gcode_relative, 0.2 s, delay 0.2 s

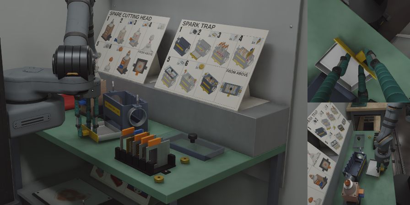R 367 131 26, -1 -1 -100, -98 20 1, 45. Camera -563 -1228 625, 65 70 -29, 73 -68 1

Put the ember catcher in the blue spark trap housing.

G91 G1 X7.9 Y20.8 Z0.2 A0.3 B-0.4 C-0.5 S36.5
